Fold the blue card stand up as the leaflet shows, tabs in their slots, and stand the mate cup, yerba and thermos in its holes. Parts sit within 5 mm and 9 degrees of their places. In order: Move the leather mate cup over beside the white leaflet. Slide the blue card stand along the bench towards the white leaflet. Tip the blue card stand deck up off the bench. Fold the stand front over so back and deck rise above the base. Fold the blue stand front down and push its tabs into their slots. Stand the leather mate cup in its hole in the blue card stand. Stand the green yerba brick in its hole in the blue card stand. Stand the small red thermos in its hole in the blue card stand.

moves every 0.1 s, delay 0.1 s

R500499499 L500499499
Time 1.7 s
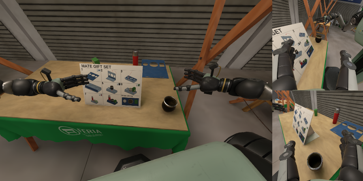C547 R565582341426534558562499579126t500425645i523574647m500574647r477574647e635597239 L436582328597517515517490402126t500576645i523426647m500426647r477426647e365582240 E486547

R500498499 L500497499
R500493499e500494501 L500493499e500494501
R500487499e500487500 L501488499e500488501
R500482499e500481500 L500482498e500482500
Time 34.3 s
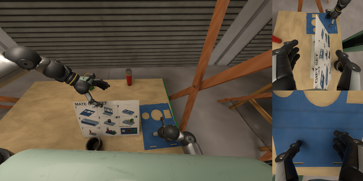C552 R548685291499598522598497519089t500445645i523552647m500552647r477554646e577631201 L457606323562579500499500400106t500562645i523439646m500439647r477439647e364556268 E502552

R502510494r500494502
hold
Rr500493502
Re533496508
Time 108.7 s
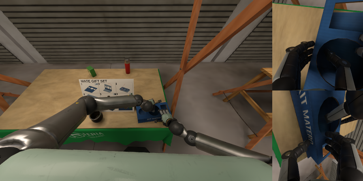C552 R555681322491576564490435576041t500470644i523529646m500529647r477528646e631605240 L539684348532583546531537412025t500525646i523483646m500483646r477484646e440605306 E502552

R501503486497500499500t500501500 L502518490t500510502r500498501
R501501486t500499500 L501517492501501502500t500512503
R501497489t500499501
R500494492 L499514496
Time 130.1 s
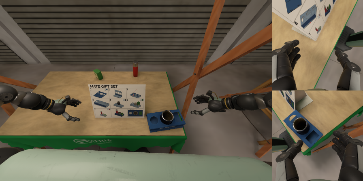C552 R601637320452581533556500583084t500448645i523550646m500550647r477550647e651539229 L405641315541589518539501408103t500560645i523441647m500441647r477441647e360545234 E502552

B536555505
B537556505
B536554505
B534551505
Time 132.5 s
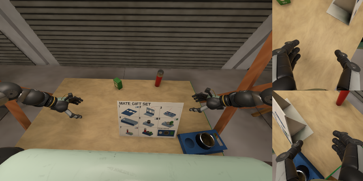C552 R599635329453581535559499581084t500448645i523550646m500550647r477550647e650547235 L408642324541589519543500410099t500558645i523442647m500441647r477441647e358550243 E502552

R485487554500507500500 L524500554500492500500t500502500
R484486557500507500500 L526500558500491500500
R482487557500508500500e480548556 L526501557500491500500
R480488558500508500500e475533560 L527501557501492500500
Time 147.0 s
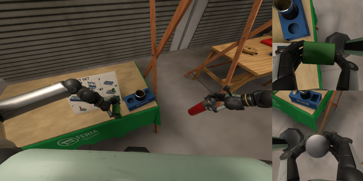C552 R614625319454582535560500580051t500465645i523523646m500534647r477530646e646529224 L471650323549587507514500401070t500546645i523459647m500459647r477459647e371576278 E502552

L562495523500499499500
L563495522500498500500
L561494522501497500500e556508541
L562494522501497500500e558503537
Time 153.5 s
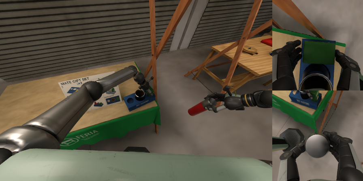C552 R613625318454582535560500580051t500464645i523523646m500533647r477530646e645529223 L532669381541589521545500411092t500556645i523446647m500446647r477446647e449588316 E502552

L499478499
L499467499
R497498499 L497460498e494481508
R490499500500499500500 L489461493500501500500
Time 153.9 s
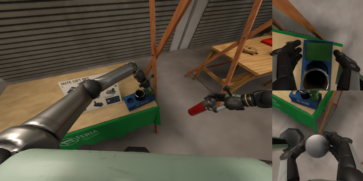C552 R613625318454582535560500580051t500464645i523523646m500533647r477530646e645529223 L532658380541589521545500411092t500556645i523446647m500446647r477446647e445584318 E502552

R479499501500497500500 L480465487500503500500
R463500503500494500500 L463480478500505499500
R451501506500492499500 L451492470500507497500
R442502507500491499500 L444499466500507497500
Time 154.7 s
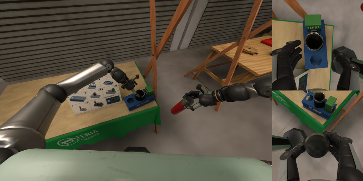C552 R579627323448582526545500590051t500464645i523523646m500533647r477530646e649553238 L500646360547587516532500405092t500556645i523446647m500446647r477446647e406586307 E502552

R437502508500490500500e477558555 L443500466
R435502508500490500500e472543558 L441501466
R435501508500490500500e470524559 L441500466499500500500
R437501509500491500500e469509557 L442500467499498501500
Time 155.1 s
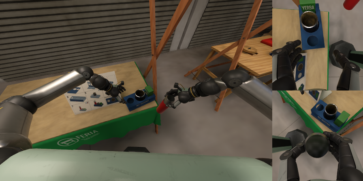C552 R548628327444582516528500596051t500464645i523523646m500533647r477530646e637580267 L472646344549586515528500404092t500556645i523446647m500446647r477446647e378581284 E502552

R438502510500491499500e465504557 L443500468499496502500
R439502513500492499500e460500556 L443500468499494502500
R442501518500493499500e456498552 L443499470499493502500
R449501521500495498500e454499545 L443500470499493502500
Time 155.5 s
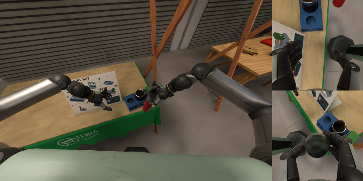C552 R524630331444582509517500599051t500464645i523523646m500533647r477530646e625581286 L451646332546587517534500406092t500556645i523446647m500446647r477446647e366572268 E502552

R458502523500497497500e456497537 L445500470498494502500
R463501525500499497500e460487533 L448499471498494502500
R467501528500500497500e461483530 L455499474499494502500
R471501530500500497500 L467499481500496502500
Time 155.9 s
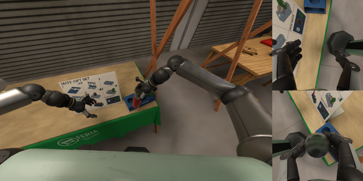C552 R504632342448585505511501599051t500464645i523523646m500533647r477530646e606579303 L426647319541589519543499410092t500556645i523446647m500446647r477446647e359554247 E502552

R473501530500501496500 L478499487500497501500
R479500525500501496500 L490500493
R486500517
R494499508501501499500
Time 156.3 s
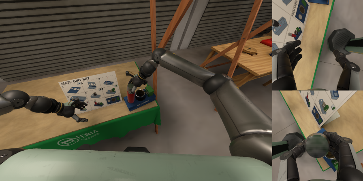C552 R492633355453588505511501599051t500464645i523523646m500533647r477530646e589573313 L415647314539590521548500412092t500556645i523446647m500446647r477446647e358545239 E502552

L502498499
hold
hold
hold
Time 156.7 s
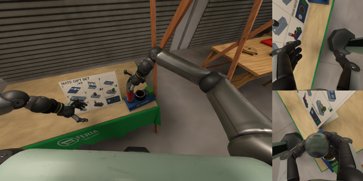C552 R490633357454589506512500599051t500464645i523523646m500533647r477530646e586572314 L415646314539590521548500412092t500556645i523446647m500446647r477446647e358545239 E502552

hold
L502499499
L503499499
hold
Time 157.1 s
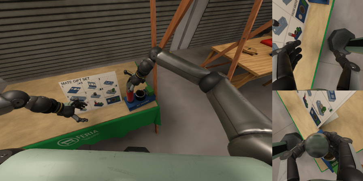C552 R490633357454589506512500599051t500464645i523523646m500533647r477530646e586572314 L415647314539590521548500412092t500556645i523446647m500446647r477446647e358545239 E502552

L501499499
hold
hold
R509501496502500504500
R517504494503500508500
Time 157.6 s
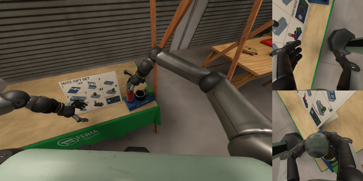C552 R490633357454589506512500599051t500464645i523523646m500533647r477530646e586572314 L416647314539590521548500412092t500556645i523446647m500446647r477446647e358545239 E502552

R519508495502500509500
R514508497502500509500
R507507498
R502505498
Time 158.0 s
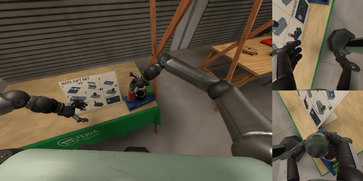C552 R496636356443582509512498599051t500464645i523523646m500533647r477530646e598580308 L416646314539590521548500412092t500556645i523446647m500446647r477446647e358545239 E502552

R501503498
R503503498
R502503499
R500504499500500499500
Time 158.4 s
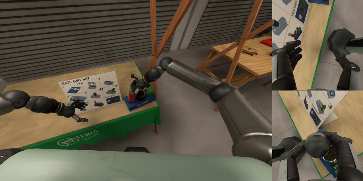C552 R497638355443581509512498599051t500464645i523523646m500533647r477530646e600581306 L416647314539590521548500412092t500556645i523446647m500446647r477446647e359545239 E502552

R494506500499500496500
R489507501499500494500
R488509502499500492500
R488511502499500492500
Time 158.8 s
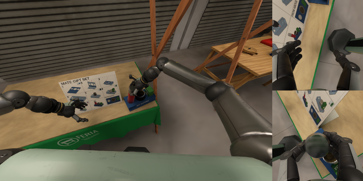C552 R494642356447584508512498599051t500464645i523523646m500533647r477530646e594581309 L415646314539590521548500412092t500556645i523446647m500446647r477446647e358545239 E502552

R492511501499500494500
R496511500500500496500
R499508500
R500506499
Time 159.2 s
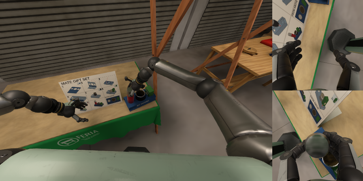C552 R490648357455589507512498599051t500464645i523523646m500533647r477530646e585580312 L416647314539590521548500412092t500556645i523446647m500446647r477446647e359545239 E502552

R501503499
hold
hold
Rt500511499i500495499m500493499r500493499
Rt500499500i500499500m500499500r500499500
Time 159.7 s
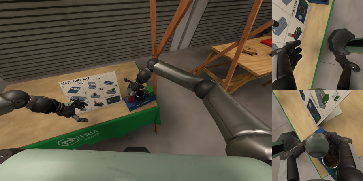C552 R490649357455589507512498599053t500463645i523523647m500534647r477530646e585581312 L416647314539590521548500412092t500556645i523446647m500446647r477446647e358545240 E502552

R501500499500500500500i500501500m500501500r500501500
hold
Rt500500499i500501500m500501500r500501500
Ri500501500m500501500r500501500
Rt500496500i500505500m500505500r500506500
Rt500491500i500514499m500509500r500511500
Rt500488501i500521500m500511500r500514501
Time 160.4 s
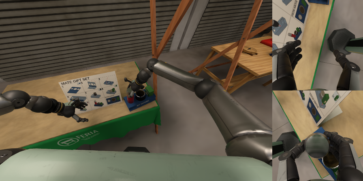C552 R490649357456589507512498599057t500461644i523526647m500536647r477533646e584581312 L416647314539590521548500412092t500556645i523446647m500446647r477446647e358545239 E502552

R501499499t500490500i500518500m500509500r500511501
Rt500495500m500505500
Rt500499500
R501494499
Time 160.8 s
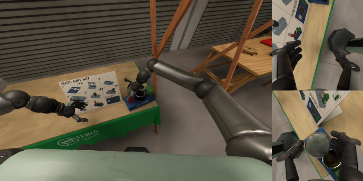C552 R490649357455589507512498599078t500451645i523546647m500547647r477546647e585581312 L416647314539590521548500412092t500556645i523446647m500446647r477446647e358545239 E502552

R501485499
R501474499e500485505
R501464498e501480506
R505459497e503480505
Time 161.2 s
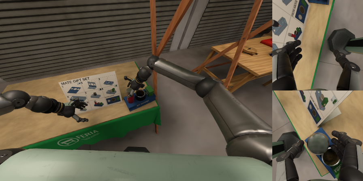C552 R490644357455589507512498599078t500451645i523547647m500547647r477547647e585578313 L416647314539590521548500412092t500556645i523446647m500446647r477446647e358545239 E502552

R512460495500500501500e511480502
R524470492500501502500e527479496
R540485488500501503500e541489487
R550495485500500504500e549500478
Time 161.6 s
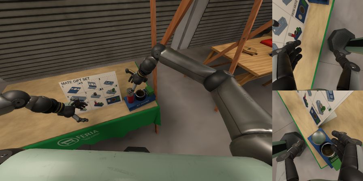C552 R496628356454589508513498599078t500451645i523547647m500547647r477547647e592569313 L416647314539590521548500412092t500556645i523446647m500446647r477446647e359545239 E502552

R552499484499500504500
R552500484499501504500
R551499484500501504500
R550499484500501503500
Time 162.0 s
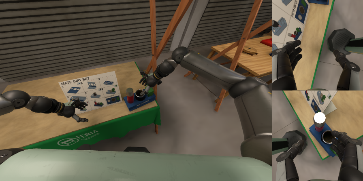C552 R517627349450586508514499599078t500451645i523547647m500547647r477547647e613570301 L416647314539590521548500412092t500556645i523446647m500446647r477446647e358545239 E502552

R549500484500500503500
R541500487500500503500
R531500490
R518499494499500501500
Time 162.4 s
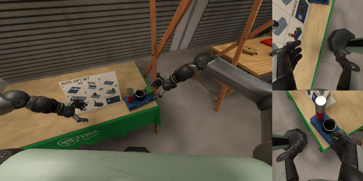C552 R537627344445583509515499599078t500451645i523547647m500547647r477547647e629570286 L415647314539590521548500412092t500556645i523446647m500446647r477446647e358545240 E502552

R506500498499500501500
hold
R500499499
hold
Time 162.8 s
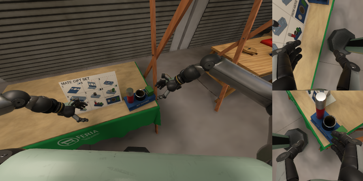C552 R541627342444583508515500599078t500451645i523547647m500547647r477547647e632570282 L415647314539590521548500412092t500556645i523446647m500446647r477446647e358546240 E502552

hold
hold
hold
hold
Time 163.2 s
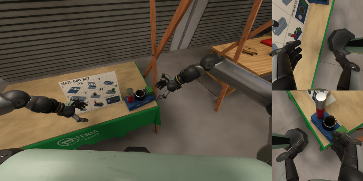C552 R541627342444583508515500599078t500451645i523547647m500547647r477547647e632569282 L415647314539590521548500412092t500556645i523446647m500446647r477446647e358546240 E502552

hold
hold
hold
hold
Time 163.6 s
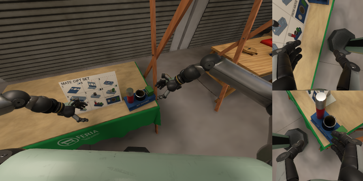C552 R541627342444583508515500599078t500451645i523547647m500547647r477547647e632569282 L415647314539590521548500412092t500556645i523446647m500446647r477446647e358546240 E502552

hold
hold
hold
hold
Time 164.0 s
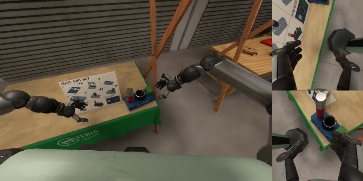C552 R541627342444583508515500599078t500451645i523547647m500547647r477547647e632569282 L415647314539590521548500412092t500556645i523446647m500446647r477446647e358546240 E502552

done
